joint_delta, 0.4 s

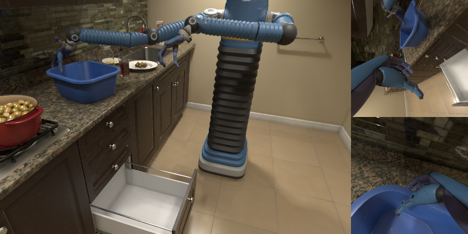R joints 72 38 22 24 -25 -68 74, 850 -991 906, 46 7 -89, -25 -95 -21, 51, tips 15 6 144, 23 72 142, 6 72 142, -11 73 137. L joints 89 3 -86 82 58 -58 9, 769 -312 999, 42 10 -90, -33 94 -5, 56, tips 15 -6 144, 24 -77 142, 6 -77 143, -10 -78 137. Torso joints 465. Camera 1909 70 1335, -84 -26 -47, -31 95 3

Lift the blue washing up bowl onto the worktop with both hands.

R471468505640507398477507t500497500i500505500m500505500r500505500 L500500500500500500500499t500500500i500500500
